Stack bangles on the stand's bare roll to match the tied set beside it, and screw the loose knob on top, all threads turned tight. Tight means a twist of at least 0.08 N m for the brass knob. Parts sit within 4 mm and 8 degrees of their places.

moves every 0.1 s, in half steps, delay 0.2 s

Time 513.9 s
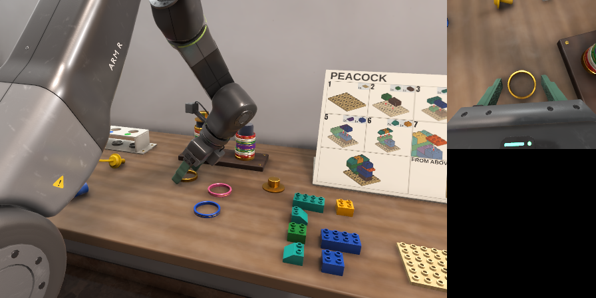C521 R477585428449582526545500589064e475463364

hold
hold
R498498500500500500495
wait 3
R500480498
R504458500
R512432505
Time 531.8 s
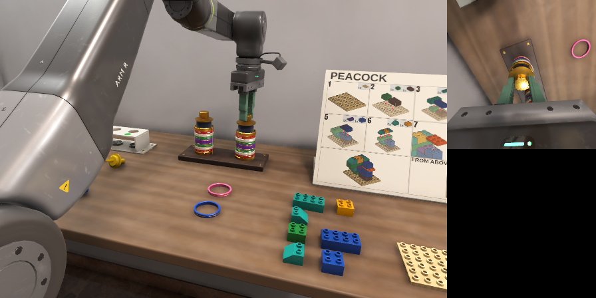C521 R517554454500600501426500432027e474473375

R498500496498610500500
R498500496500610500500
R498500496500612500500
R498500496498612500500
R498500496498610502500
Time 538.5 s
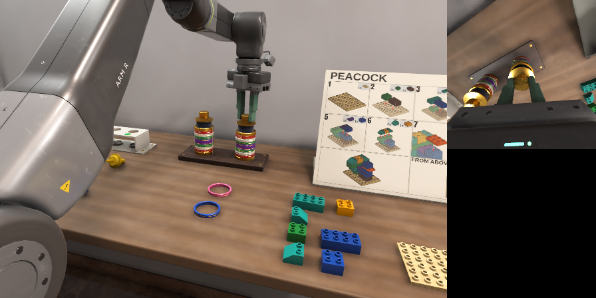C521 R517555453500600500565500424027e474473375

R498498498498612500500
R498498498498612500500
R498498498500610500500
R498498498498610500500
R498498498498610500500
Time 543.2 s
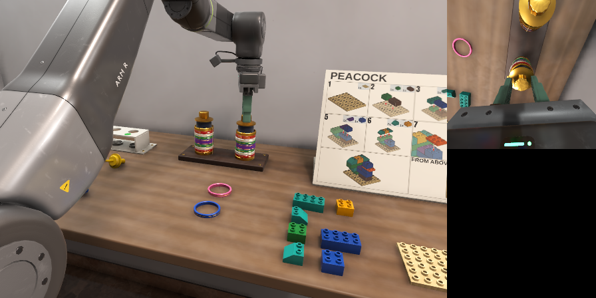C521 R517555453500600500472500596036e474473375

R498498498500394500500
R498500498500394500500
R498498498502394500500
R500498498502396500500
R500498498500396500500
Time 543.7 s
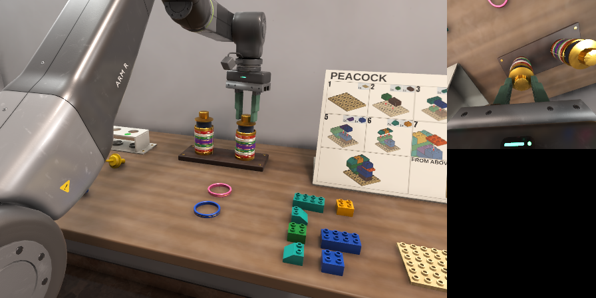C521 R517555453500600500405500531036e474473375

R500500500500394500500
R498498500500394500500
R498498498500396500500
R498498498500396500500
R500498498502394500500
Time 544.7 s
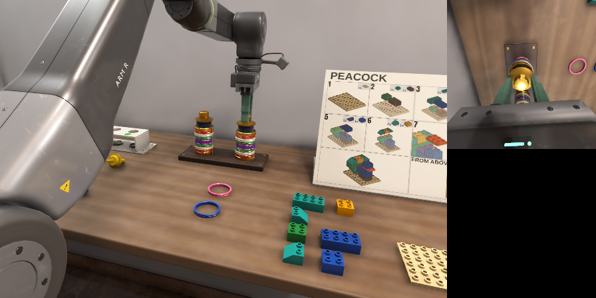C521 R517555453500600500496500400036e474473375

R500500500502394500500
R500498498500396500500
R500498498500418500500
R498498498500460500500
R498498498500490500500
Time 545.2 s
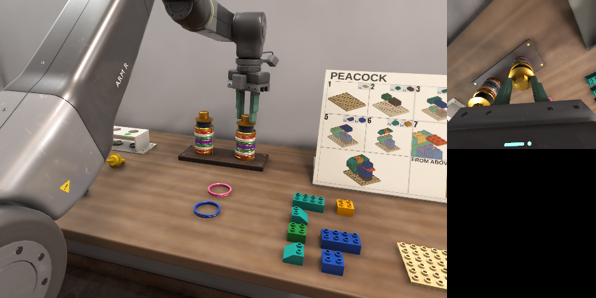C521 R517555453500600500583500444036e474473375

hold
R500498498502500500482
hold
hold
hold
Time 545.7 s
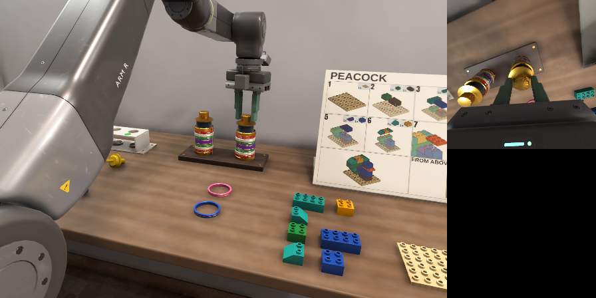C521 R517555453500600500585500448036e474473375

hold
hold
R500500498498524500500
R500500498498566500500
R500500498498596500500
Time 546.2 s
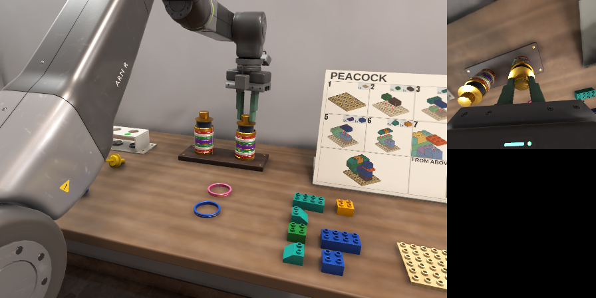C521 R517555453500600500578500437027e474473375

R500500498498606498500
R500500498498608498500
R500500498498608500500
R500500498500608500500
R500500498498608500500
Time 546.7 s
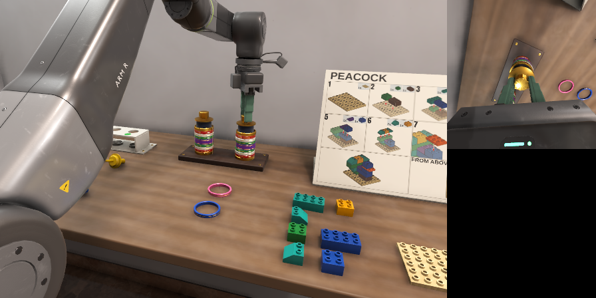C521 R517555453500600500501500400027e474473375

R500500498498608500500
R500500498498608500500
R500500498498606500500
R500500498498606500500
R498500498500608500500
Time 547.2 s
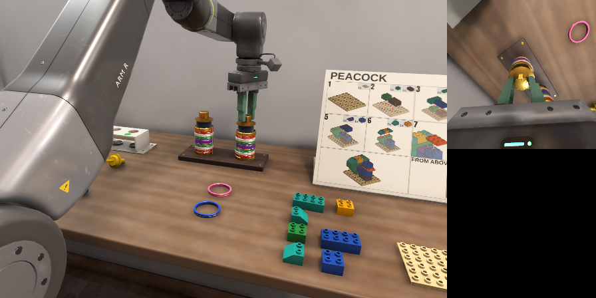C521 R517555454500600500417500445027e474473375

R498500498500608500500
R498500496498608500500
R498500496498608500500
R498500496498608500500
R498500498500608500500
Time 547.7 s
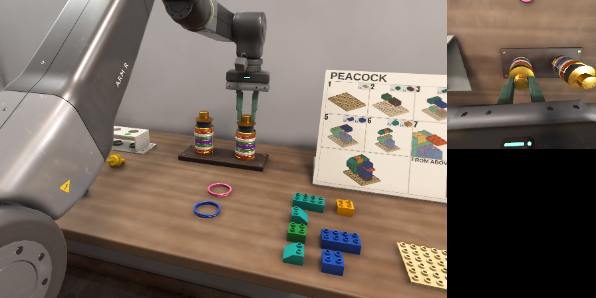C521 R517555454500600500409500540027e474473375

R498500498498606500500
R498498498498606500500
R498498498500608500500
R498498498500608500500
R498498498498608500500
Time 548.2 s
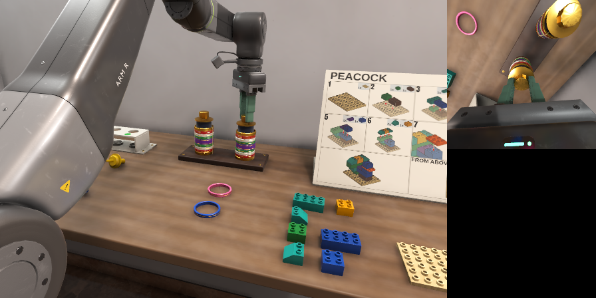C521 R517555453500600500484500599027e474473375

R498498498498608500500
R498498498498598500500
R498498498500582500500
R498498498500570500500
R498498498500568500500
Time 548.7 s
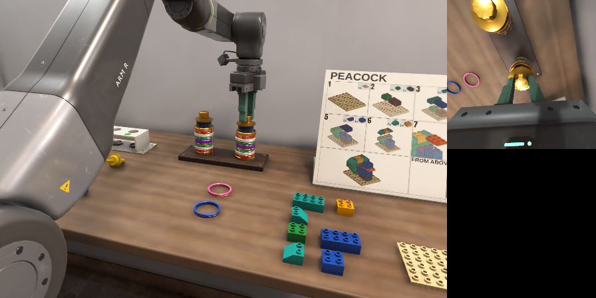C521 R517555453500600500572500569028e474473375

R498498498500568500500
R498498498498568500500
R498498498498552500500
R498500498500526500500
hold
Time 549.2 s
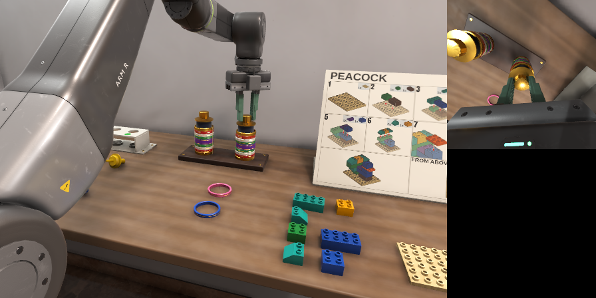C521 R517555453500600500597500523027e474473375

hold
R498500498500502500519
hold
hold
hold
R500498498
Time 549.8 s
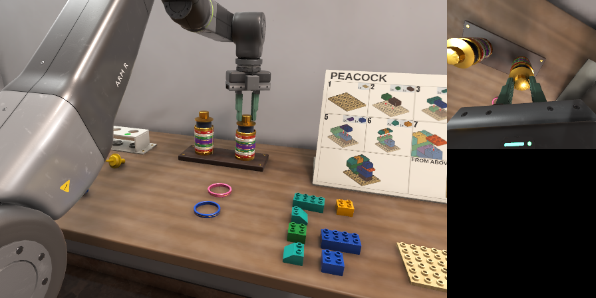C521 R517555453500600500598500522046e474473375

hold
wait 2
R498480498
R498462498
R497438492
R496422483
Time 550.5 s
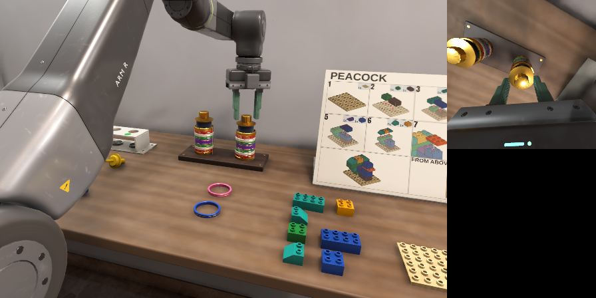C521 R517551453500600500598500521046e474472374

R489418465
R485430450
R486448454
R489466467
R494484483
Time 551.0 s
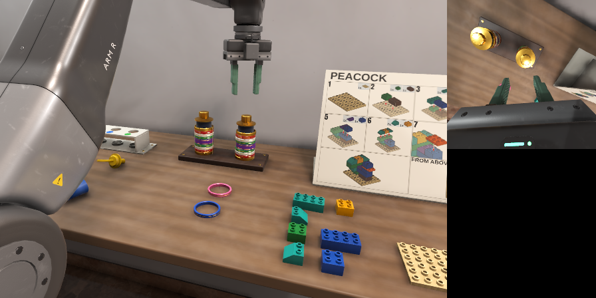C521 R515533445501600500598499521046e471462364

hold
hold
hold
hold
hold
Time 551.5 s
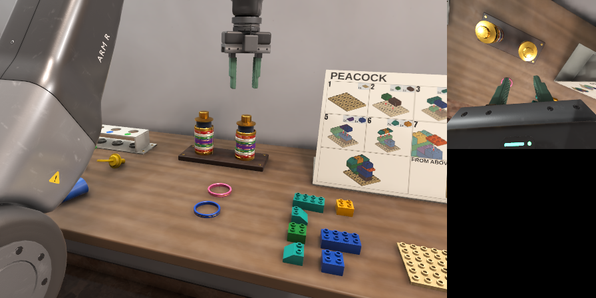C521 R514531443500600500598500521046e470460362

hold
hold
hold
hold
hold
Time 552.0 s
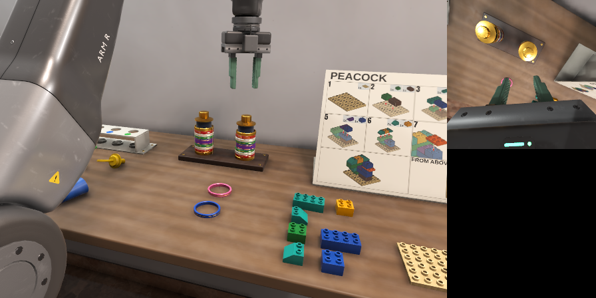C521 R514531443500600500598500521046e470460362

hold
hold
hold
hold
hold
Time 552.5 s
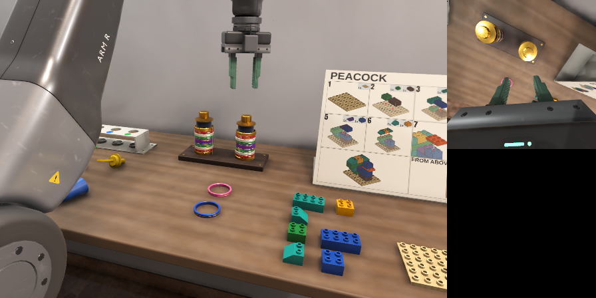C521 R514531443500600500598500521046e470460362

done
